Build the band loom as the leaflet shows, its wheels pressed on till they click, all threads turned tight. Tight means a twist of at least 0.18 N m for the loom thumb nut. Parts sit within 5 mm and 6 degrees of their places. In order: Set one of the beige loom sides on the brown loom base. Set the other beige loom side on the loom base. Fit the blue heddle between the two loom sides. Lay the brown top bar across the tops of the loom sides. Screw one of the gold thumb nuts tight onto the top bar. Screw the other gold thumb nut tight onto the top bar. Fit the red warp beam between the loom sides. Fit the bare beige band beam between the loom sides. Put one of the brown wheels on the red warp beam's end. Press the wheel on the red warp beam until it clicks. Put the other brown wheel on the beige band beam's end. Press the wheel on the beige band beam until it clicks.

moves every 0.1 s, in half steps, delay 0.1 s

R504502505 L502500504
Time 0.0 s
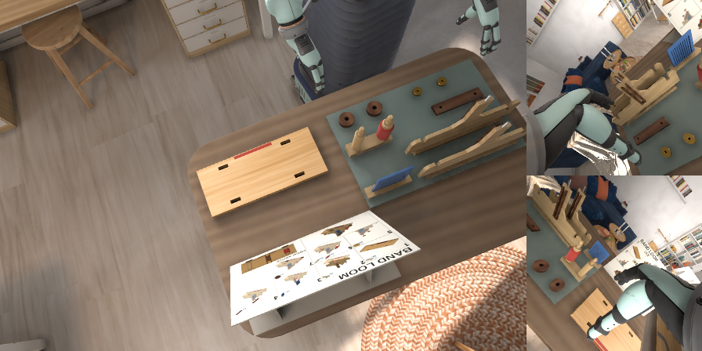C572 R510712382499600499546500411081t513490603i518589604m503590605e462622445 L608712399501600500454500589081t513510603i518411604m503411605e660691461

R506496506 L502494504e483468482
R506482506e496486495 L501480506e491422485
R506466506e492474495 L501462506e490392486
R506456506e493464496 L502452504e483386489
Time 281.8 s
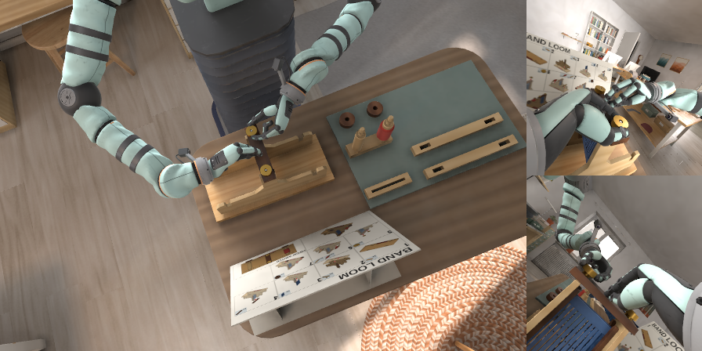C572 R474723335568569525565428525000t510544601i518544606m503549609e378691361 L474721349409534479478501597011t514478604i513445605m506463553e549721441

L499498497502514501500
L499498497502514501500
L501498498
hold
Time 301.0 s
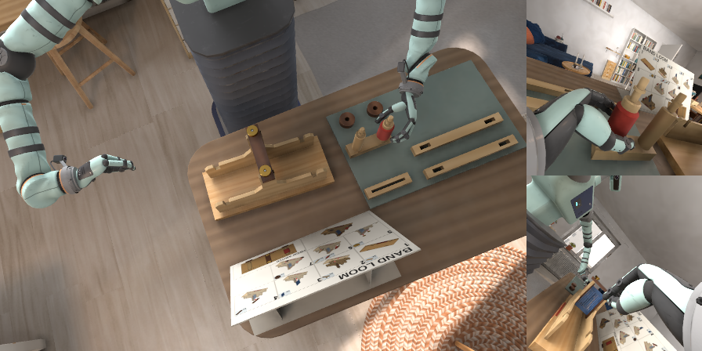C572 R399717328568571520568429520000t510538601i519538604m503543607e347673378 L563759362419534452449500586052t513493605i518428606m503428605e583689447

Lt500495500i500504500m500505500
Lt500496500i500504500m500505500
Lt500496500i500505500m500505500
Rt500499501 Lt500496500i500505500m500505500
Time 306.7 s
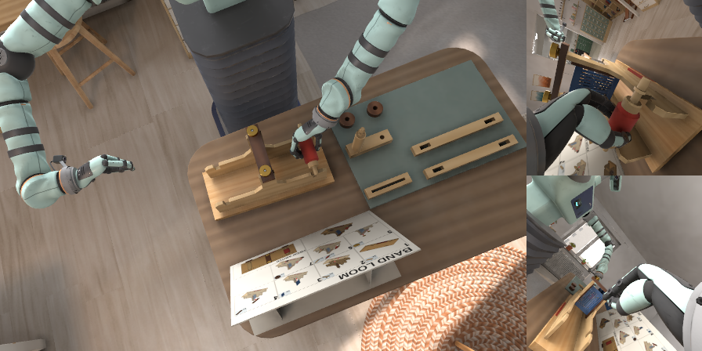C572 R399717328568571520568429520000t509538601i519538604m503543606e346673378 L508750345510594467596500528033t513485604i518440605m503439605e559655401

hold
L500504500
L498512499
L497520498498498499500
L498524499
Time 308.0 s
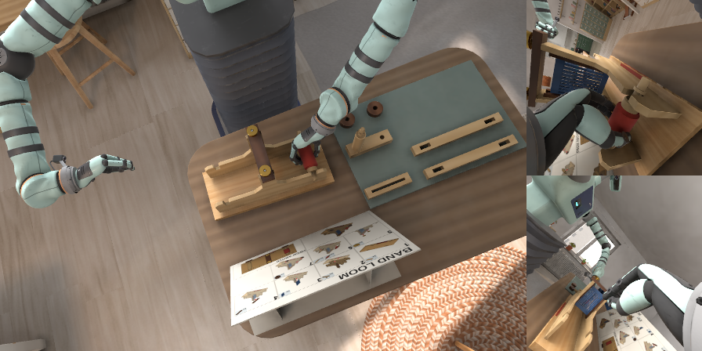C572 R399717328568571520568429520000t509538601i519539604m503543606e346673378 L507760344510593466596500529033t513485604i517440605m503439605e558664401

L502498501
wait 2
L501498503
Lt501490498i500506499m500503499
L501500503t500496500i500502500m500501500
L501502503498500499500t500501500i500499500m500499500
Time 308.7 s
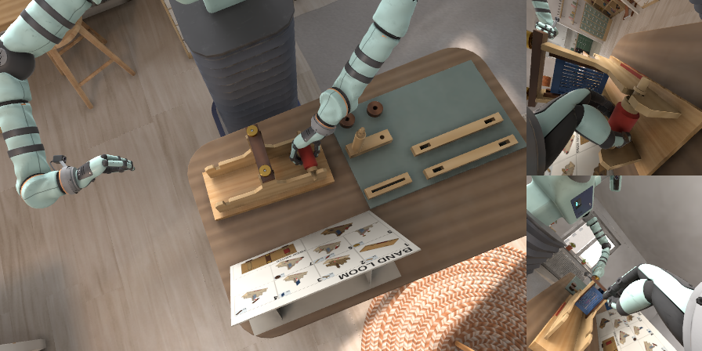C572 R399717328568571520568429520000t510538601i519540605m503543606e347673378 L507760344510593466596500529033t513485604i517439605m503439605e558664401

Ri499500500 Lt500501500m500499500
Lt500502500i500498500m500498500
Lt500502500i500497500m500497500
L501496503t500504500i500495500m500495500
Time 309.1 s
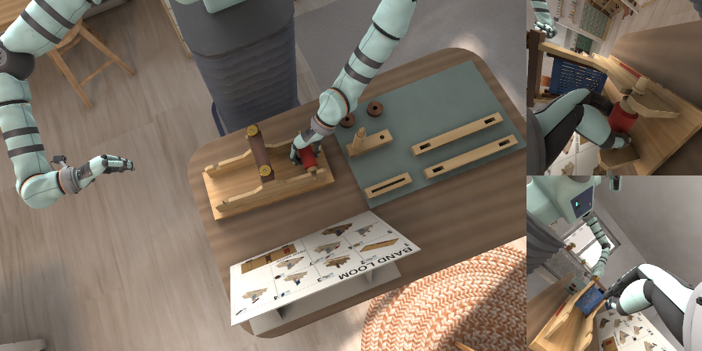C572 R399717328568571520568429520000t509538601i518540605m503543606e346673378 L507760344510593465596500529037t513487604i517438605m503437605e558665401

L500488507t500506500i500492500m500493500
L498476511502498501500t500504500m500494500
L498458518502496504500
L499438523503492509500
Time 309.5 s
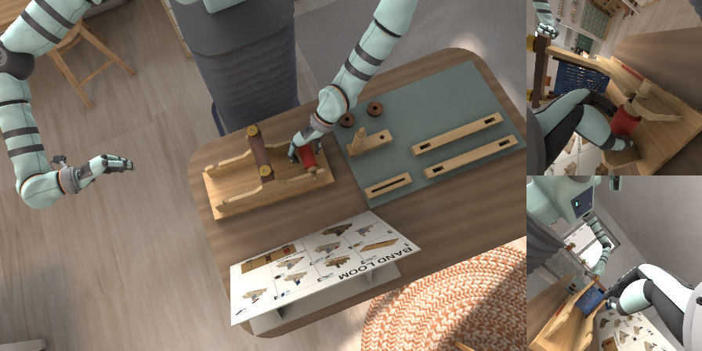C572 R399717328568571520568429520000t509538601i518540605m503543606e346673378 L506757346510594466595500530049t513492605i517430605m503430605e558662401

L503426528508484517500i501499500
L510420533512476526500
L521424535514468533500
L531432534516462539500
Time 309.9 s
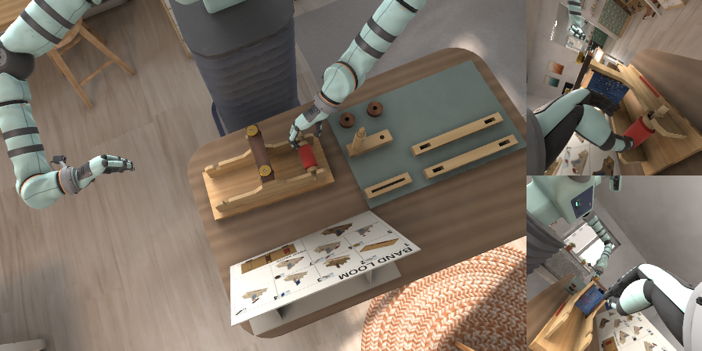C572 R399717328568571520568429520000t509538601i518540605m503543606e346673378 L507741352500596473589512544050t513492605i518429605m503430605e566652407

L543442533516460541500
L555452533516460541500
L564466529516460541500
L573476528518460542500
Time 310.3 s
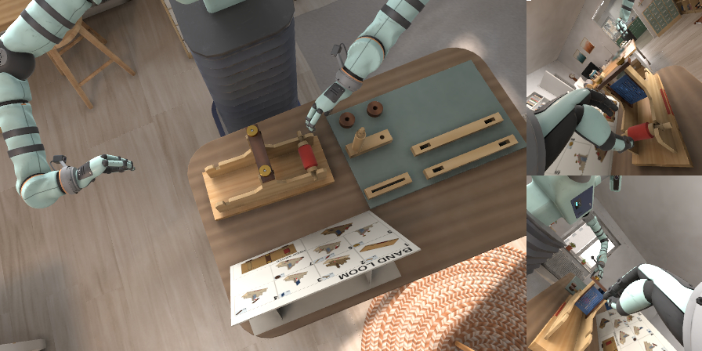C572 R399717328568571520568429520000t509538601i518540605m503543606e346673378 L517729359477596482565529571050t513492605i518429605m503430605e581651424

L578488526519460541500
L584498525517460540500
L589510521517460540500
L593520517517460540500
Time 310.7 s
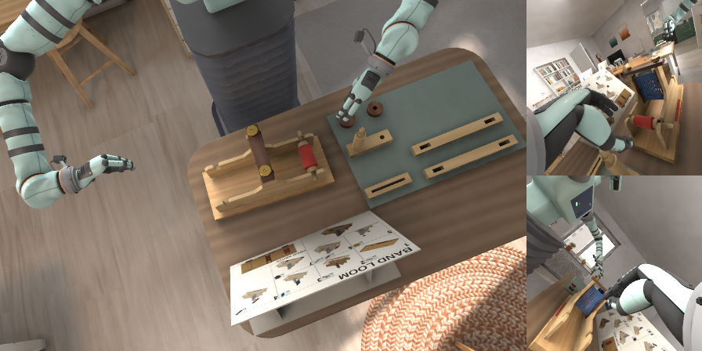C572 R399717328568571520568429520000t509538601i518540605m503543606e347673378 L534727364454587484530532590050t513492605i518429605m503430605e589656444

L596530514517460540500
L597540512517460540500
L597550508517460540500
L598560503518460538500
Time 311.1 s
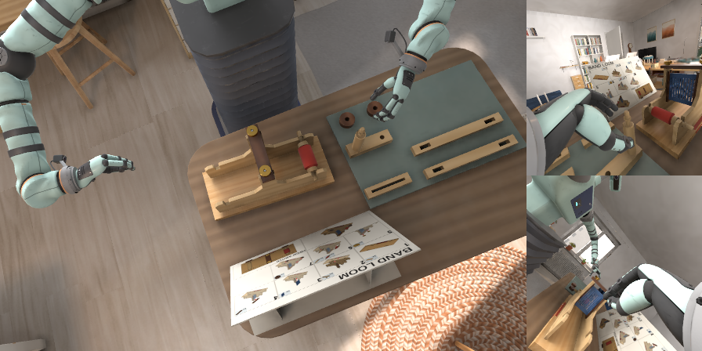C572 R399717328568571520568429520000t509538601i518540605m503543606e347673378 L554735367434572478492522597050t513492605i518429605m503430605e591663454

L590562501518462535500
L579560499516466531500
L559548497510474521500
L535532497507484512500
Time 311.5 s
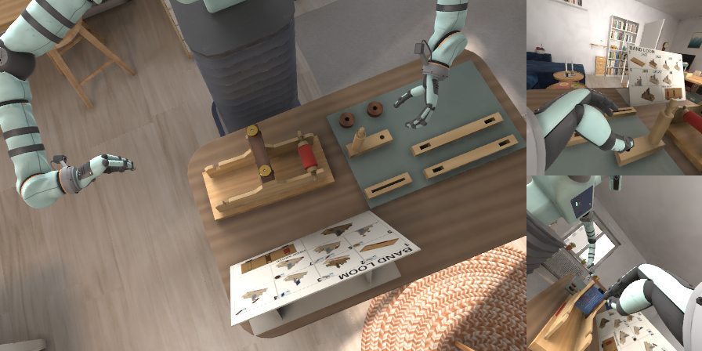C572 R399717328568571520568429520000t509538601i518540605m503543606e347673378 L573748366425557467462504593050t513492605i518429605m503430605e589672452

L517516499504492505500
hold
hold
hold
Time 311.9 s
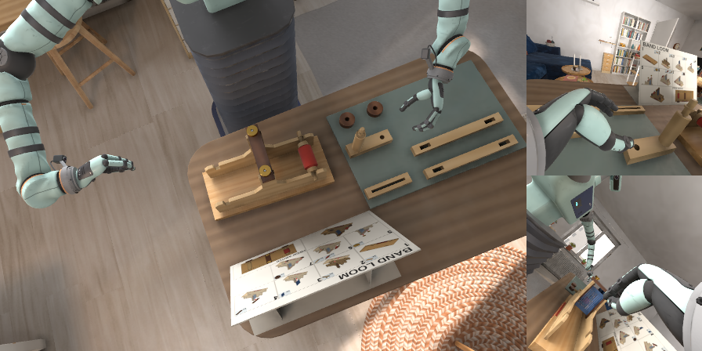C572 R399717328568571520568429520000t509538601i518540605m503543606e347673378 L577751366424555464457500590050t513492605i518429605m503430605e588676450

L499498502
hold
L497498501
L497498501
hold
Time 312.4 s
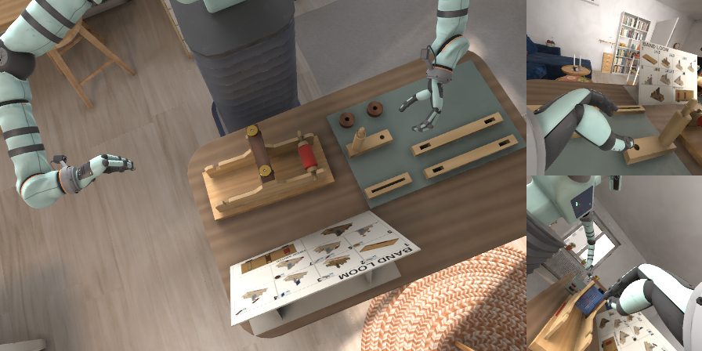C572 R399717328568571520568429520000t509538601i518540605m503543606e347673378 L577751365424555464457500590050t513492605i518429605m503430605e588676450

L499498502
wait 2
B499497498
B494488491
Rm500498499 B488476482
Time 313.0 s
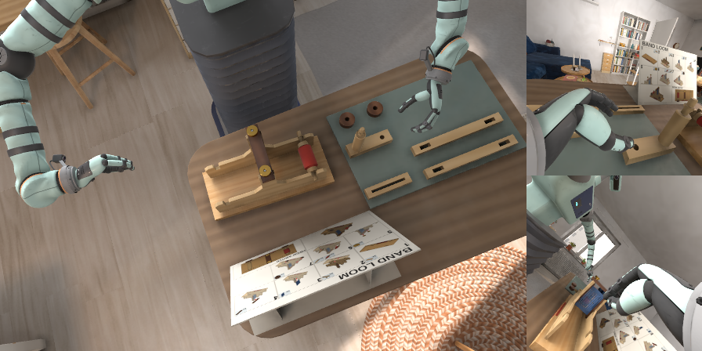C572 R398717329568571519568430519000t509538601i518540605m503543606e346673378 L576752365424555465458500591050t513492605i518429605m503430605e588676450

B485469477
B486472479
B492483487
hold
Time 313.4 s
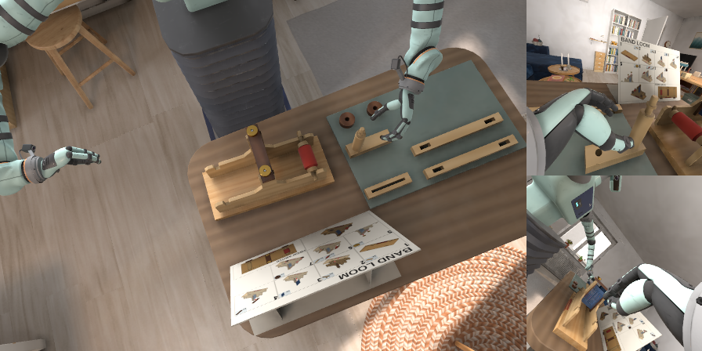C572 R374717335570570515569429515000t509538601i518540605m503543606e329673386 L554750359423555469464501593050t513492605i518429605m503430605e575676444

hold
hold
hold
hold
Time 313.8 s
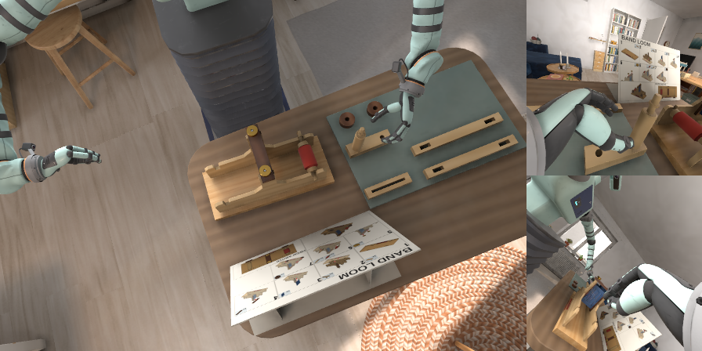C572 R378716334568571515570430515000t509538601i518540605m503543606e327673387 L557753359422554470464500593050t513492605i518429605m503430605e573676442

hold
hold
hold
hold
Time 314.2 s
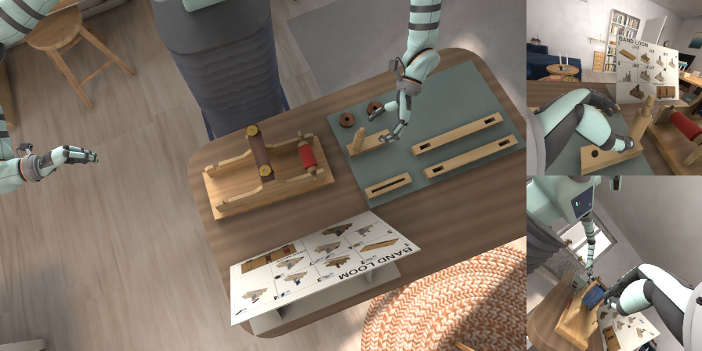C572 R375717334569571515569429515000t509538601i518540605m503543606e327673387 L555751359422555470464500593050t513492605i518429605m503430605e573676443

Lt500499500i500501500
L496502500t500498500
L483506496t500494500i500504500m500502500
L471512493t500499500i500501500m500501500
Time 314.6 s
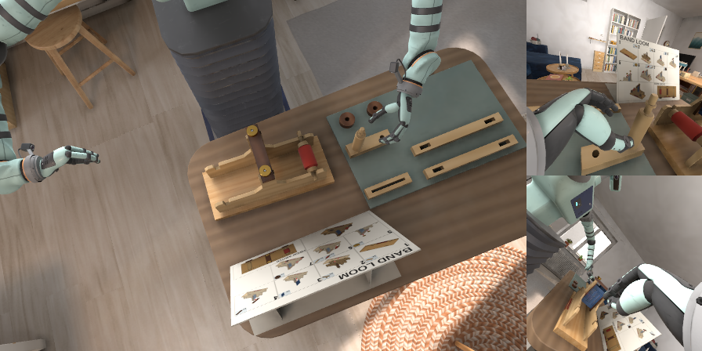C572 R376717334569571515569429515000t509538601i518540605m503543606e327673387 L555752358422555470464500593049t513491605i518430605m503430605e573676443

L463520488t500495500i500504500m500502500
L461524487499500502500t500501500i500501500m500502500
L467522488t499500500
L477516492t500501500
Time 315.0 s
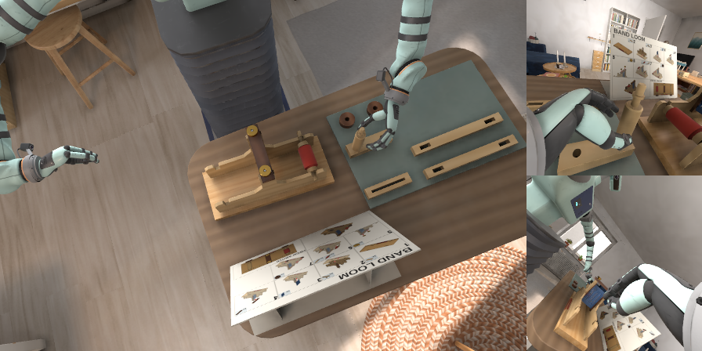C572 R376717334569571515569429515000t509538601i518540605m503543606e327673387 L547757355422554470464500593043t513488605i518433605m503432605e571681440

Rt501499501 L483510496
hold
Rm501497499
hold
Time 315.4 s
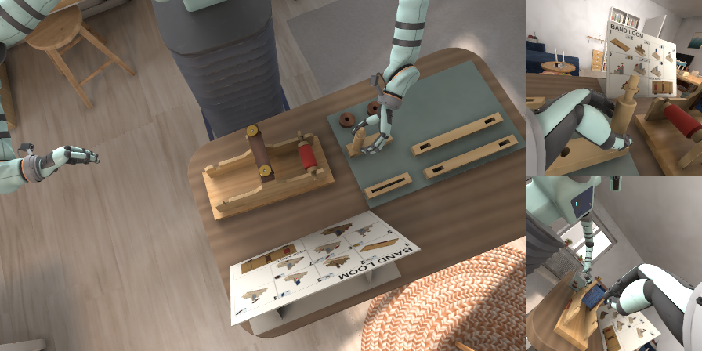C572 R376717334569571515569429515000t509538601i518540605m503543606e327673387 L544759354422554469464500593044t513489605i518433605m503432605e569685439

hold
Lt500497500i500503500m500503500
Rm500498499 Lt500495500i500505500m500505500
L499498502m500505500
Lt500496500i500505500m500505500
Lt500496500i500505500m500505500
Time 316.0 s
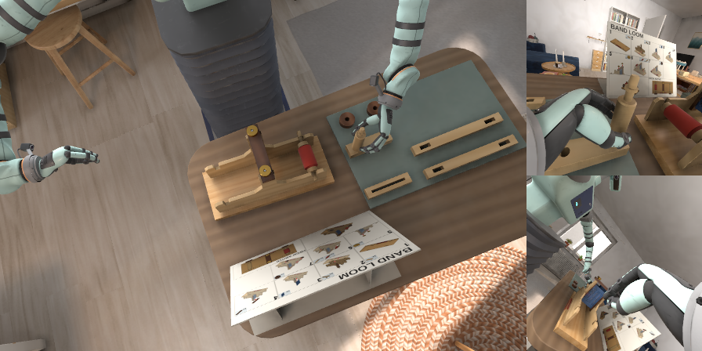C572 R376717334569571515569429515000t510538602i518540605m503543606e327673387 L544759354422554469464500593036t513485605i518437605m503436605e569685439

Lt500496500i500505500m500505500
Lt500496500i500505500m500505500
Lt500495500i500505500m500505500
Lt500495500i500505500m500505500
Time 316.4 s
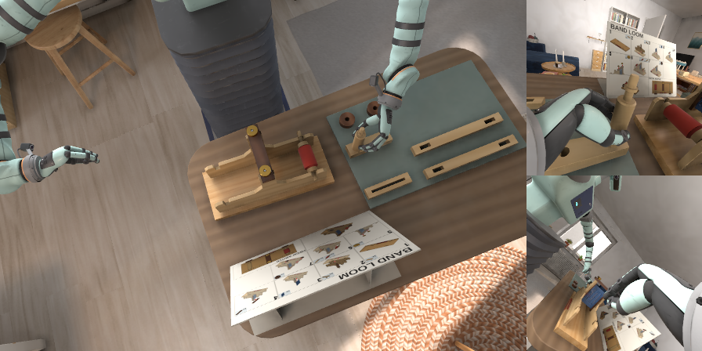C572 R376717334569571515569429515000t510538602i518540605m503543606e327673387 L544759354422554469464500593026t513481605i518442605m503442605e569685439

Lt500498500i500501500m500501500
Lt500494498i500503499m500501499
Lt500490497i499505498m500502498
Lt501488497i499507498m500504498
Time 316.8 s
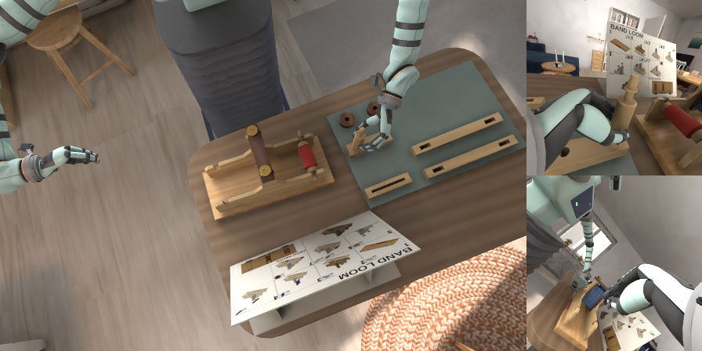C572 R376717334569571515569429515000t510538602i518540605m503543606e327673387 L544759354422554469464500593024t513480605i518444605m503443605e569685439

hold
hold
Le499494490
Li500507498e499482480
Le498476470
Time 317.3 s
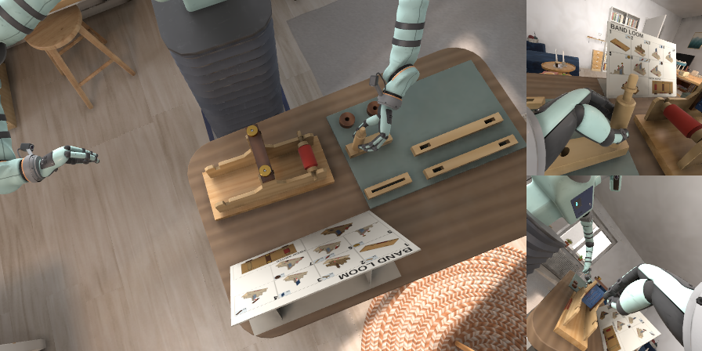C572 R376717334569571515569429515000t510538602i518540605m503543606e327673387 L544759354422554469464500593023t513479604i517444605m503443605e569684439

Le496474466
Le492474464
Le488474459
Rt500499500 Le487476461
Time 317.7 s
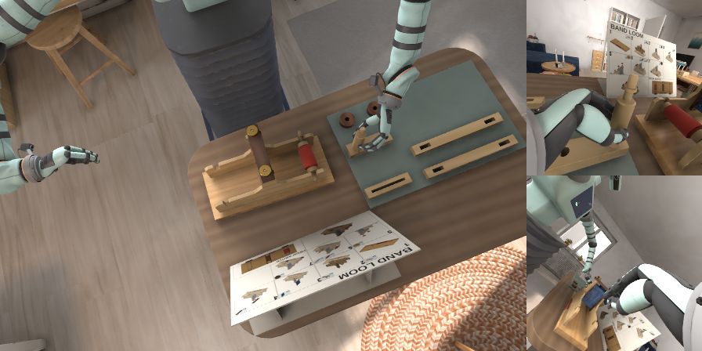C572 R376717334569571515569429515000t510538602i518540605m503543606e327673387 L544759354422554469464500593023t513479604i518444605m503443605e568679432

L501490503
L499482502
L499466502501500498500
L499448502499504494500e513454506
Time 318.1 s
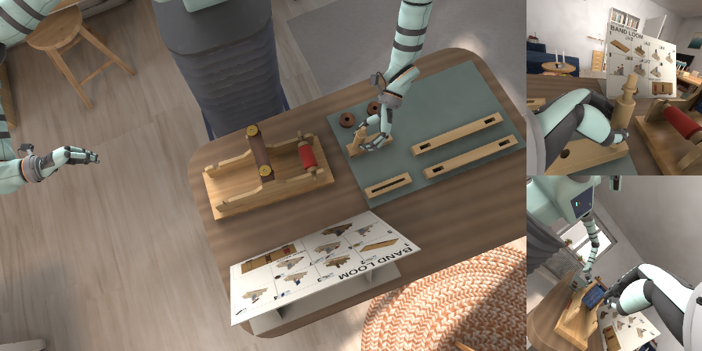C572 R376717334569571515569429515000t509538601i518540605m503543606e327673387 L544758354422554469464500593023t513479604i518444605m503444605e567674427

L493424500494510487500e515432507
L483406496491516477500e516420515
L471392493488522466500e515414524
L459384490487528458500e512416526
